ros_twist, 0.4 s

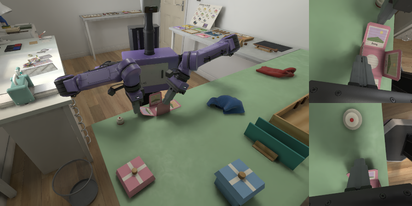R 422 -152 42, -1 7 -100, -98 -22 0, 0. L 437 -13 77, 7 -51 -86, -98 -22 4, 0. Base. Camera 984 -210 519, -76 20 -61, 25 97 -1

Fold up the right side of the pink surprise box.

right_twist: {linear: {x: -0.028, y: 0.123, z: 0.046}, angular: {x: 0.67, y: 0.14, z: 0.00}}
right_gripper: {position: 0.000}
left_twist: {linear: {x: 0.000, y: 0.000, z: 0.000}, angular: {x: 0.00, y: 0.00, z: 0.00}}
left_gripper: {position: 0.000}
cmd_vel: {linear: {x: 0.000, y: 0.000}, angular: {z: 0.000}}
